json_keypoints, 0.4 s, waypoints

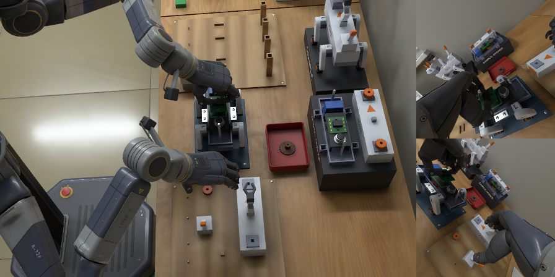R 488 -156 144, 0 0 -100, 94 34 0, 76, tips 15 1 125, 21 92 125, 4 93 125, -13 93 122, -27 94 107. L 519 60 137, 5 0 -100, -100 -1 -5, 9, tips 18 -30 106, 18 -63 108, 6 -45 63, -10 -42 56, -22 -42 51. Base. Camera 544 -688 1181, -4 53 -85, 100 -3 -7
{"right": {"points": [488.9, -156.8, 264.5, 443.2, -172.6, 144.6, 533.8, -140.1, 144.4], "thumb": [14.8, 1.4, 124.5], "index": [20.7, 92.3, 125.5], "middle": [4.1, 92.8, 125.3], "ring": [-12.6, 93.1, 121.8], "little": [-27.4, 94.4, 107.2]}, "left": {"points": [512.7, 59.7, 256.8, 504.4, 59.8, 136.2, 533.3, 60.0, 137.7], "thumb": [17.9, -30.0, 106.4], "index": [17.7, -62.9, 108.0], "middle": [6.1, -45.0, 62.5], "ring": [-10.0, -42.3, 55.9], "little": [-21.9, -41.6, 50.7]}, "base": [0.0, 0.0, 0.000]}

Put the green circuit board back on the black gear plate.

{"right": {"points": [488.8, -156.0, 264.3, 443.4, -171.7, 144.4, 533.5, -139.5, 144.3], "thumb": [14.8, 1.6, 124.3], "index": [20.8, 92.0, 125.4], "middle": [4.3, 92.4, 125.3], "ring": [-12.7, 92.9, 121.8], "little": [-27.4, 94.7, 107.2]}, "left": {"points": [512.9, 60.4, 242.7, 509.1, 60.4, 122.4, 529.0, 60.6, 123.4], "thumb": [17.8, -33.4, 104.6], "index": [19.0, -58.5, 106.2], "middle": [6.1, -44.2, 63.1], "ring": [-10.1, -42.5, 55.7], "little": [-21.6, -41.5, 50.6]}, "base": [-0.6, 0.3, 0.000]}
